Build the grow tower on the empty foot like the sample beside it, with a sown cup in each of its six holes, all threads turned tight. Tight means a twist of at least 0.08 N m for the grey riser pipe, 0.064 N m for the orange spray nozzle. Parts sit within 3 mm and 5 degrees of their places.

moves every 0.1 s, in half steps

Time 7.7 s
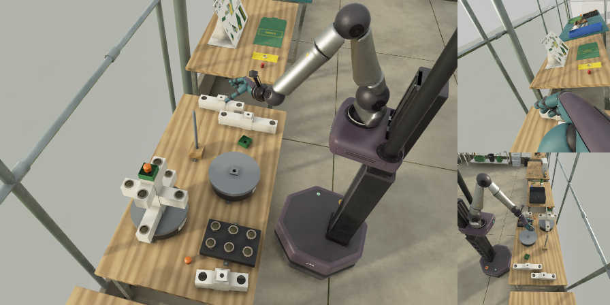C551 R506723508417555515518500598096t515488623i521606624m504606625r487607622l472604602e593623469

R503556501e500558500
R504556502e500558500
R504554502e502558499
R504558502e500560500
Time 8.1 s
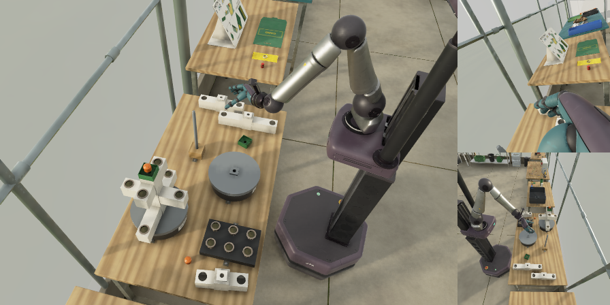C551 R506732508417555515518500598096t515488623i521606624m504606625r487607622l472604602e593632469

R503558501e500560500
R503560501e498560501
R503556501e500558500
R503556501e500558500
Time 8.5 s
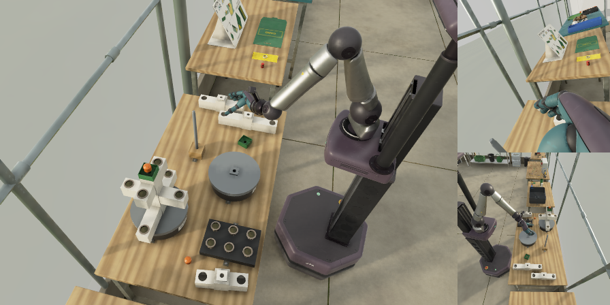C551 R506741508418555515518500598096t515488623i521606624m504606625r487607622l472604602e593641469

R503550501e506556501
R503542501e511550502
R503528501e510536501
hold
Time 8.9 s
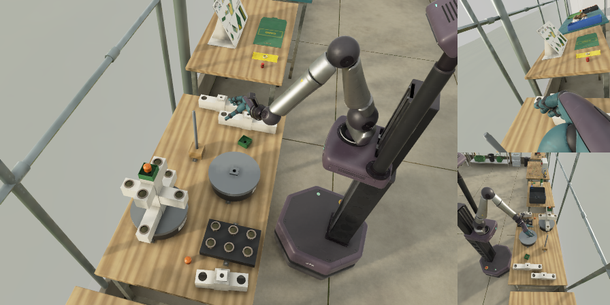C551 R506747508417555515517500598096t515488623i521606624m504606625r487607622l472604602e594649470

hold
hold
hold
hold
Ri498500500m500487500r500495501
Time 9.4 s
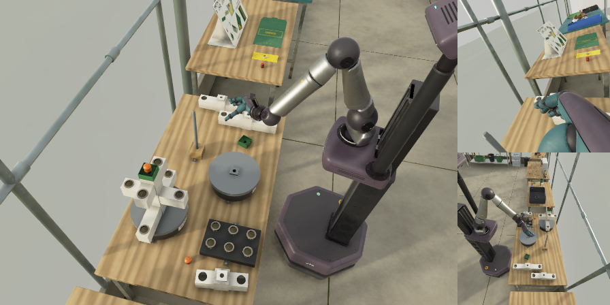C551 R506748508417555515518500598096t515488623i521606624m504606625r487607622l472604602e595650469

Ri496500500m500461491r500472499l501485506
Ri495500500m501444468r501440477l505454502
Rm502455454r502443452l507438477
Ri498500500m502479461r505469448l506455454
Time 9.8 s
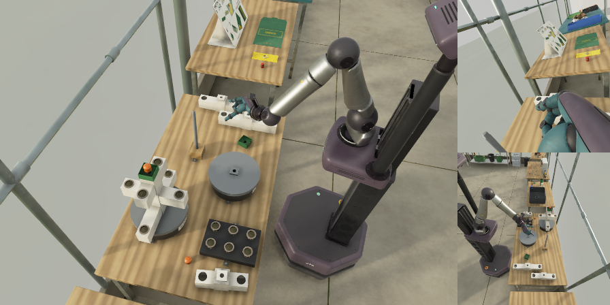C551 R506748508418555515518500598072t515488623i516604624m505545586r490542586l477545592e595650469

Rr502494470l504484459
Rr500500490l500499480
Rr500500498l501500497
R499506503t500509501i500491501r500500498l501500497
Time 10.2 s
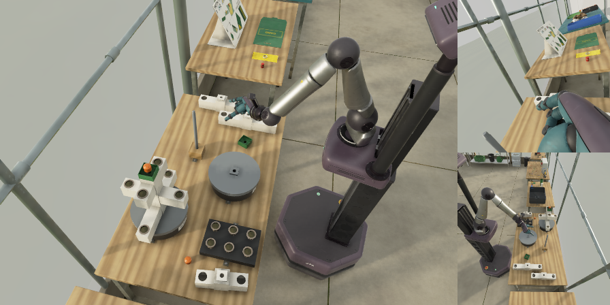C551 R506748508418555515518500598071t515488623i515605624m506544575r490540567l479538562e595650469

R486526504t500512501i500489501
R471554507t500514501i500486501l500501498
R453582509t500512500i500486500
R443602512t500513500i500487500
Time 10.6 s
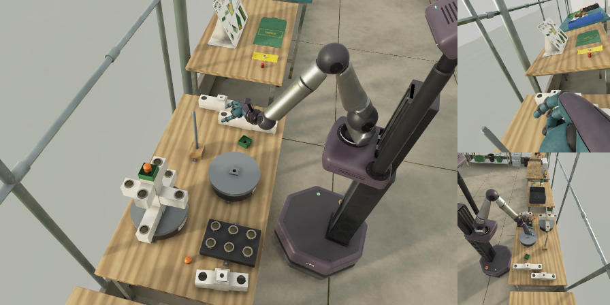C551 R501756509418555515518500598044t515505624i515586625m506544575r490540566l479539560e588654469

R438612515t500503500i500497500
R436616519t500514499i500487499m500500498r500500499l500500498
R435616522t500504500i500497500m500500499r500500501l501500500
R438610522t500503500r500500501e414604512
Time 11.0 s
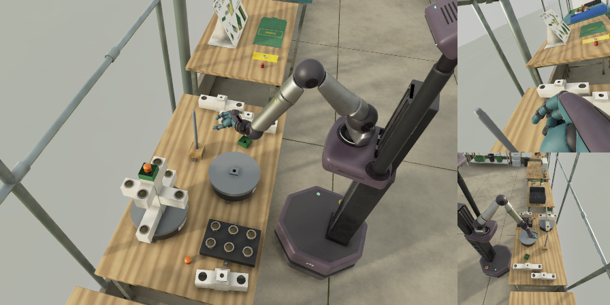C551 R491774511418555515518500598030t515515624i515577625m506544573r490540566l479539559e571669468

R447594521m500500501l500500501
R461572517
R476542511
hold
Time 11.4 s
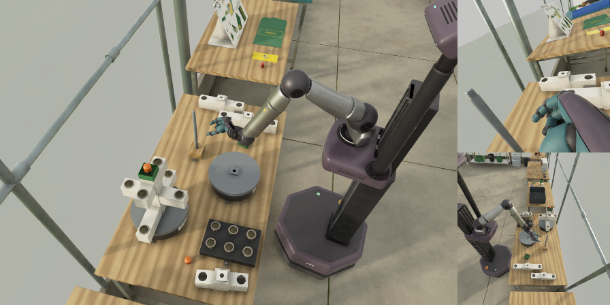C551 R484785514417555515518500598032t515514624i515579625m506544574r490540566l479539560e562681470

hold
R501500502
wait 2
R487508509t500506500i500491500
R471518517i500490500
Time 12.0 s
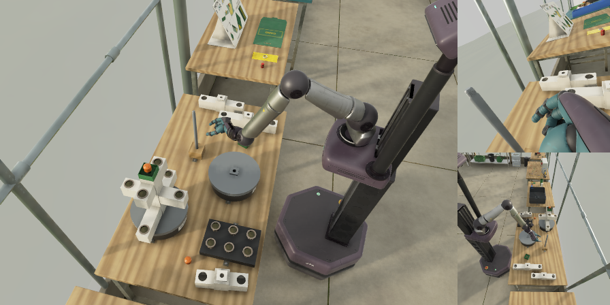C551 R483786514417555515518500598030t515515624i515577625m506544574r490540566l479539560e562682470

R452528525501498502500i500495500
R442532529t500504500i500497500
R440532526t500504500
R442528522t500504500
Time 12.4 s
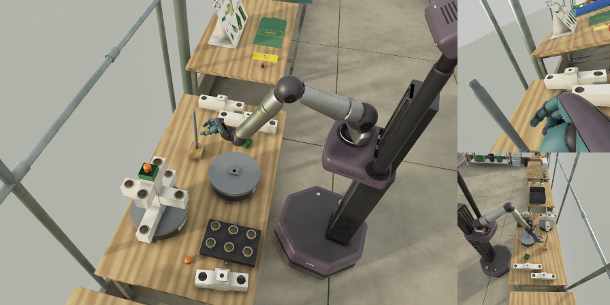C551 R475791518417554514517500599020t515522625i515570625m506544574r490540566l479539560e558690472

R450524514500500500500t500506499i500494499m500500499r500500499l500500499
R459518511t500501500i499500500m499500500l501500500e484540516
R474512505t500506499i500494499m500500499l500500499
R488506503t500499500i500502500m500500501l500500501
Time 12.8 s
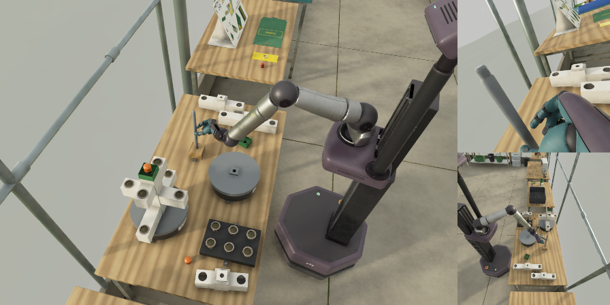C551 R468794520417554514517500599015t515526624i515567625m506544574r490540566l479539559e555696474

hold
Rr500500501
hold
Rl500500499
Rt500504500i500497500
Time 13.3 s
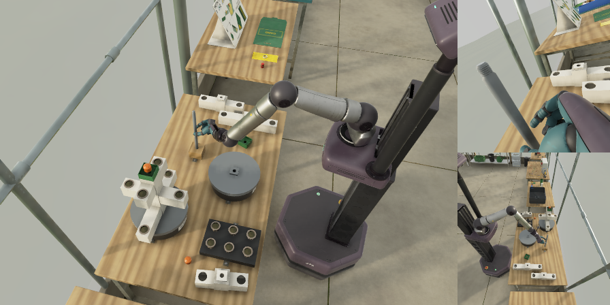C551 R467795520417554514517500599017t515525624i515569625m506544575r490540566l478539560e555697474

R501498502
Rt500504500i500497500
R499500503t500503500i500497500
R501500502t500503500i500497500
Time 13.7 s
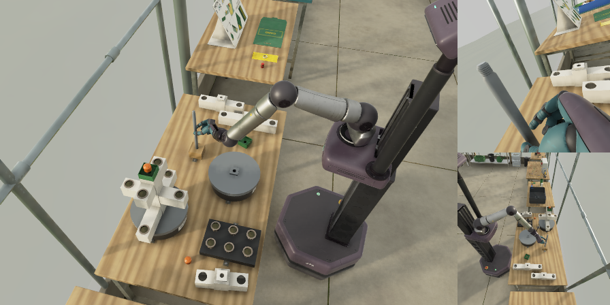C551 R467795520417554514517500599010t516530624i516565625m506544575r490540566l478539559e555697475

Rt500503500i500497500
Rt500503500i500497500
Rt500503500i500497500
Rt499503500i500496500
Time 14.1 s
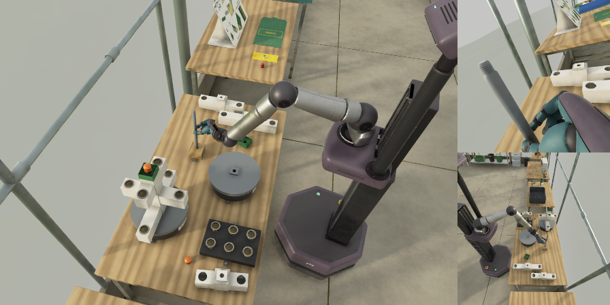C551 R467795520417554514517500599005t516533624i516562625m506544575r490540566l478539559e555697475

Rt499504500i500496500
Rt500502499i500498499m500500499r500500499
R503494501t501507498i501494498m500500497r500500497l501500498
R503476501t501510496i502490496
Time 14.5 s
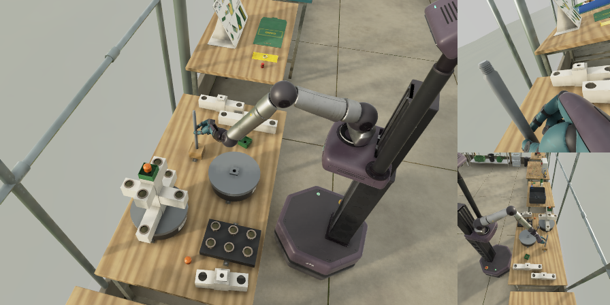C551 R467795520417554514517500599004t515534624i516561625m506544573r490540565l479539558e555697475

R503452501t501510497m500500497r500500497l501501497
R503428501t501510497i501490497m500500497r500500497
R503412498500502500500m500500497r500500497l500500498
R514400486500510500500m500500497r500500497l500500498e534428494
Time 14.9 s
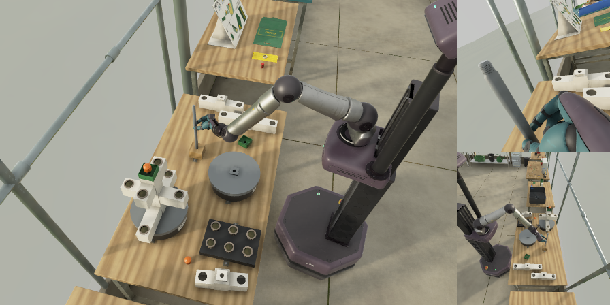C551 R467785520417554514517500599003t515534624i516560625m506544569r491540561l479540555e557690474

R527394465500518500500m500500497r500500497l500500498e540424485
R548400439500528500500e543428471
R564412416500534500500m500500497r500501497l500501498e542438458
R579432399500538500500
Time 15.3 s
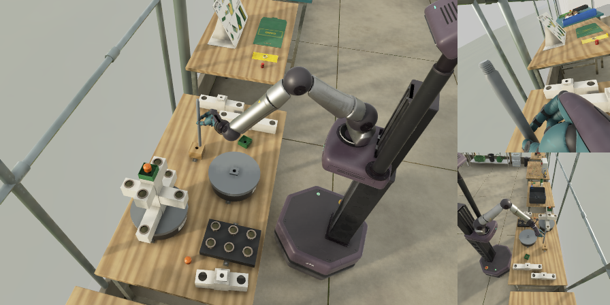C551 R474770511420554526531500595003t515534624i516560625m507544566r491541558l479540553e564679471

R591452391500540500500m500500497r499501498l500501498
R599470388500538500500
R605486391500534500500
R609496393500530500500m500501499r500502499l500501499
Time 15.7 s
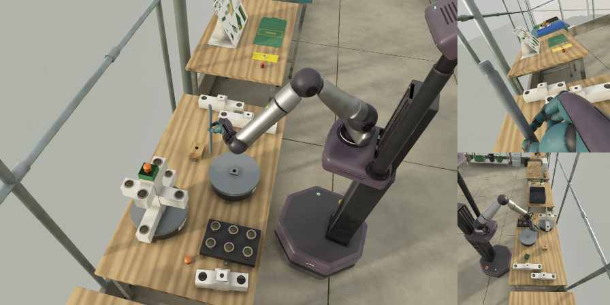C551 R488765495426554541548500588003t515534624i516560625m507544563r490541556l478541551e569673462

R613506398500528500500
R616514403500524500500
R616520411502522499500
R605522423502520499500
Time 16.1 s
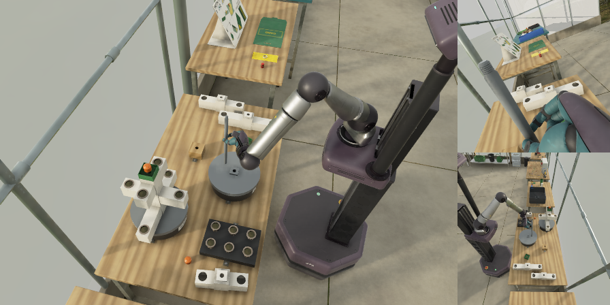C551 R506767480432554549559500581004t515534624i516560625m507545563r490543556l478542551e573671454

R587520439502516499500
R558514461500512500500
hold
hold
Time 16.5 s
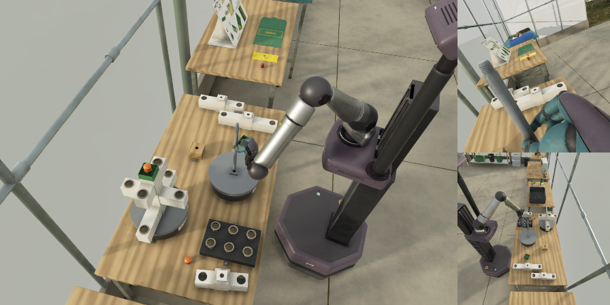C551 R515769474435554554564500577004t515534624i516560625m507545563r490543556l478542551e574672449

R506500498
hold
hold
hold
R501502497
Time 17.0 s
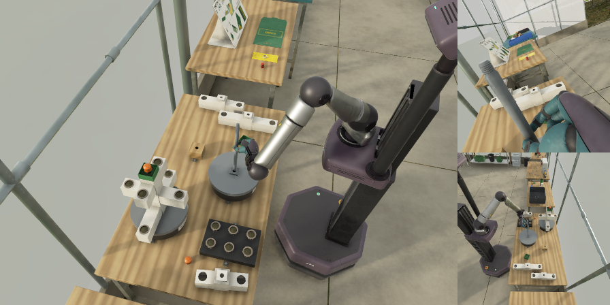C551 R515769474436554554564500577004t515534624i516560625m507545563r490543556l478542551e574672449

R498506497503500501500
R498506497
hold
hold
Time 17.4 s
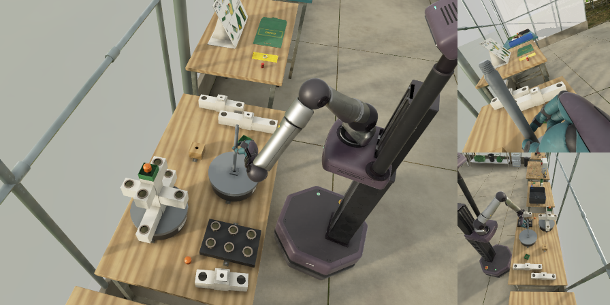C551 R514770473436554555564499577004t515534624i516560625m507545563r490543556l478542551e573673448

hold
R503504501
R501510502499500498500
R501516502
R501520502
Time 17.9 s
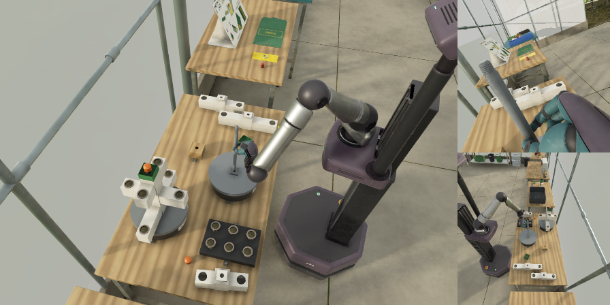C551 R514772473436554554564499577004t515534624i516560625m507545563r490543556l478542551e572674448

R503520501
R503520501
hold
hold
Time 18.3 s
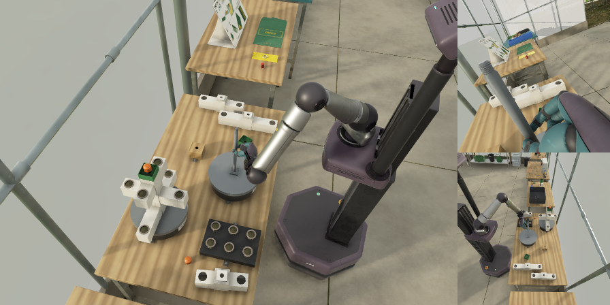C551 R514775473436554554564498577004t515534624i516560625m507545563r490543556l478542551e571676447

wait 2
Rt501509498i501493498
Rt500497501i500506502m499495508r500500501
Rt500481503i502524503m498505538r500499502l500499501
Rt499466502i505536501m497539559r500498506l500500503
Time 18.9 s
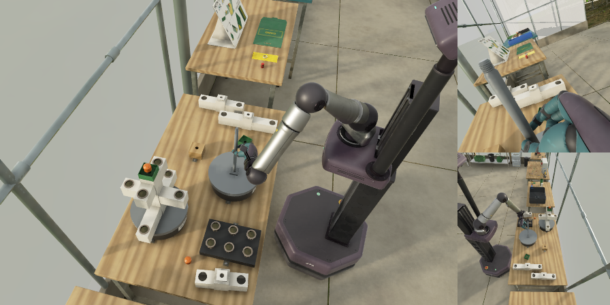C551 R514775473436554554564499577011t516529625i516569627m507540577r490542557l478542551e571677447

Rt500461499i507534498m497560549r500497506l501498506
Ri506519497m500549522r500499507l501498507
Rt500485496i504510497m503523502
Rm503513499r500500502l500499503
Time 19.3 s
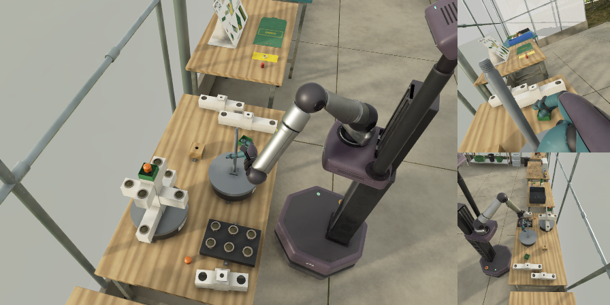C551 R514775473436554554564499577094t516491624i523603625m505598626r490540565l479540558e571677447

Rr500500501
Ri500501500r500500501
Rm500501500
hold
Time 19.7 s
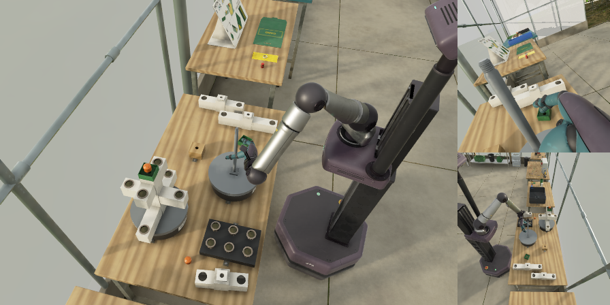C551 R514775473436554554564499577096t515488623i524606624m506606625r490540566l478539559e571677447

hold
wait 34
R518492488t500506502i500497501m500496500
R535482474498500501500t500518502i500488501m500488500
R553472457493506500500m500488500e523470499
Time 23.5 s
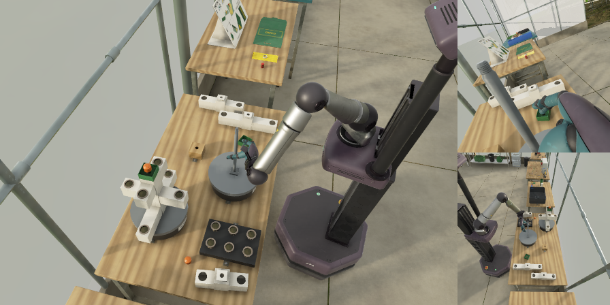C551 R516775472436555554564499577091t515495624i524600626m506601625r490540566l478539559e572676447

R559462448488512496500t500512500i500489500m500488500
R557452445475524488500t500510499i500490499m500488500
R549440443463534481500t500513500i500489500m500488500
R535430445452542479500t500513500i500489500m500488500
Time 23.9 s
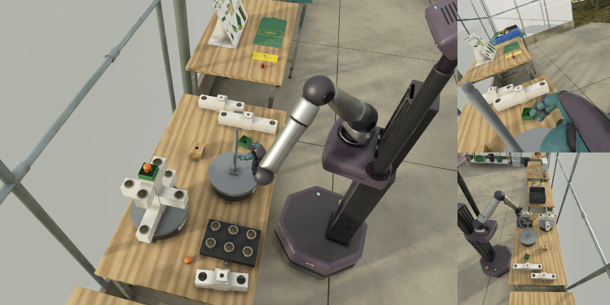C551 R525769464444563554571503570058t515512624i524585625m506585625r490540566l478539559e576669450

R525422447448544480500i500488500m500488500
R512414453445544482500t500501500i500498500m500499500
R501410461441544484500t500506499i500497500m500497499r500500498l501500498
R488406474439542488500t500499500m500499500r499500500l501500500
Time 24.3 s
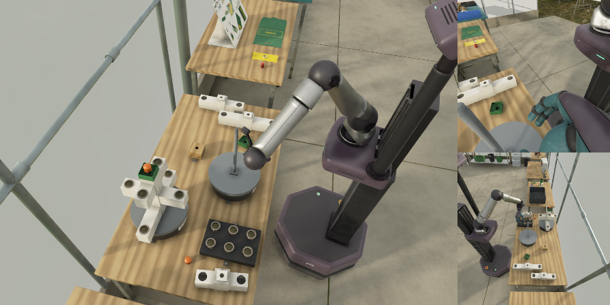C551 R528757456463581545586512549042t515520624i524577625m506577625r490540566l479539559e580661459

R476406492440542492500t500503499i500495499m500495499r500500499l500500499
R463408517440544497500t500499500i500499500m500500501r500500501l500500501
R457414543442546500500t500505500i500498500m500499500r500500499l500501500
R450426577446548505500t500501500i500499500r500500501l500500501
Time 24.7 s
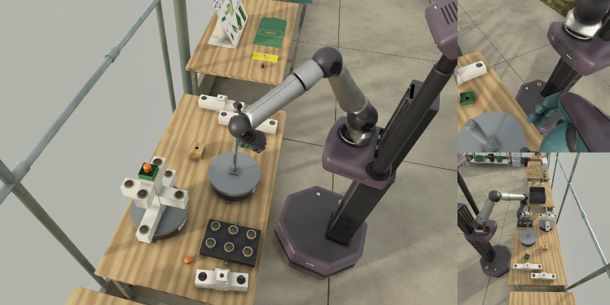C551 R524744456474594524595520523037t515523624i524574625m506574625r490540565l479539559e583657470

R448442602451548509500t500505499i500497499m500496499r500500499l500500499
R456460607459544511500t500497500i500499500m500499500r500500501l500500501
R468478596468536509500
R483490564478524507500
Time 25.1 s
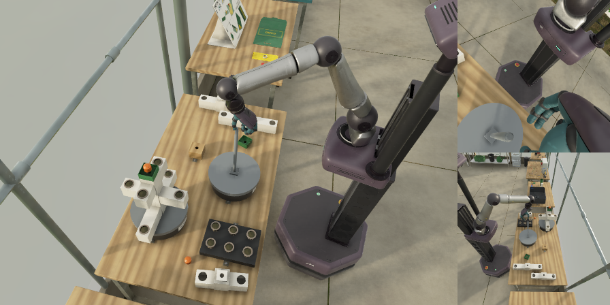C551 R516737470474596507596527494034t515523624i524572625m506572625r490540566l478539560e585656482

R493496536
hold
hold
hold
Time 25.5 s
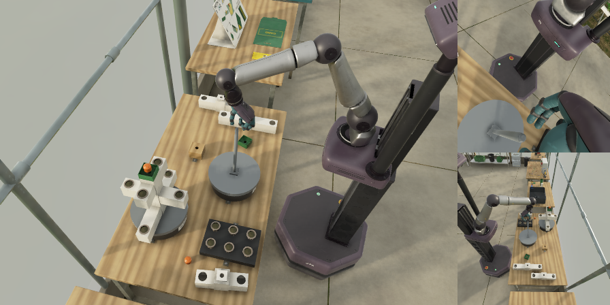C551 R515736474472596504595528487036t515521624i524572625m506573625r490540566l478539560e586656485

R501516502t500504500i500496500m500496500
R501532502
R501552502t500500501i500501500m500500501
R501560502t500504500i500498500m500498500r500500499l501500499
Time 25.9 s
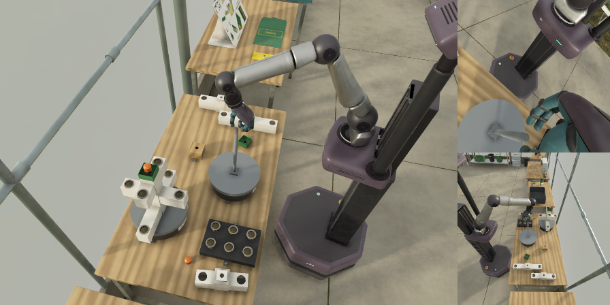C551 R515740474472596504595528487030t515524624i524569625m506570625r490540566l478539560e584657486

R504558502t500502500i500499500r500501500
R504548502t500504499i500497500m500497499r500500499
R504532502t499500500i500499500m500499500r500500501
Rt500499500
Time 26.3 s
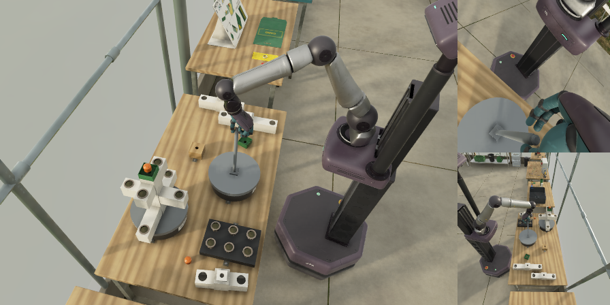C551 R515748474473596504595528487026t515527624i524567625m506567625r490540566l479539559e582659486

Rl500500501
hold
hold
Rt500504500i500496500m500495500
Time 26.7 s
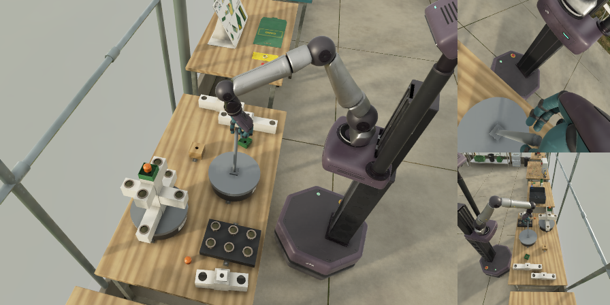C551 R515749474472596504595528487027t515526624i524567625m506567625r490540567l479539560e582659486

hold
Rt500504500i500495500m500495500
Rt500499500i500495500m500495500
Ri500495500m500495500
